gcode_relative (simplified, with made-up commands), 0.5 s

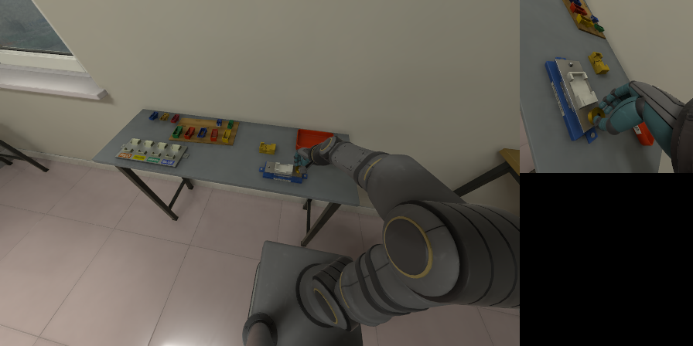R 441 97 58, 0 0 -100, 89 47 0, 16, tips 15 27 103, 20 55 105, 5 55 105. Base. Camera 9 172 577, 58 11 -81, 19 -98 0

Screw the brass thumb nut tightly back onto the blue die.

G91 G1 X0.0 Y0.0 Z0.0 A0.0 B0.0 C0.0 S10.8
M100 (thumb) -0.5 4.8 0.3
M100 (index) 0.2 -7.0 0.4
M100 (middle) 1.0 1.8 0.3
